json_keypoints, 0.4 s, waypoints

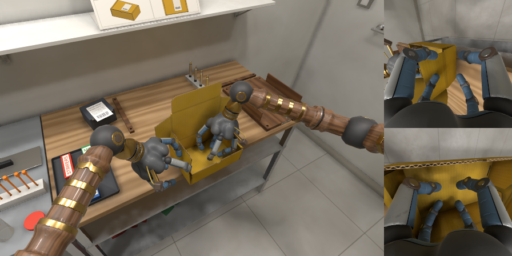R 720 -36 877, -1 34 -94, 70 68 24, 56, tips 0 -36 176, 41 0 179, 0 40 179, -36 1 177. L 665 159 960, -4 -62 -78, -68 59 -43, 75, tips 0 48 179, 48 0 179, 1 -47 178, -47 0 179. Base. Camera 263 338 1607, 60 -36 -72, -49 -87 3
{"right": {"points": [721.2, -77.3, 989.9, 692.9, -61.7, 868.2, 746.1, -10.2, 886.2], "thumb": [0.0, -35.7, 175.9], "index": [40.9, -0.1, 178.6], "middle": [0.4, 40.2, 178.7], "ring": [-36.0, 1.2, 176.7]}, "left": {"points": [670.2, 233.3, 1054.1, 632.4, 187.4, 939.4, 697.3, 130.7, 980.5], "thumb": [0.0, 47.7, 178.8], "index": [47.6, 0.1, 178.9], "middle": [0.6, -47.4, 178.3], "ring": [-47.3, 0.0, 178.7]}, "base": [0.0, 0.0, 0.000]}

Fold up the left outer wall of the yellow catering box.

{"right": {"points": [720.8, -76.8, 981.5, 691.6, -61.3, 859.2, 748.4, -6.5, 879.8], "thumb": [0.0, -40.5, 178.3], "index": [40.8, -0.1, 178.6], "middle": [0.4, 40.6, 178.8], "ring": [-40.8, 0.1, 178.6]}, "left": {"points": [700.2, 189.7, 1057.0, 666.0, 154.9, 936.7, 737.8, 98.0, 973.3], "thumb": [0.0, 47.9, 178.9], "index": [47.5, 0.1, 179.0], "middle": [0.7, -49.8, 179.0], "ring": [-47.6, 0.0, 178.8]}}
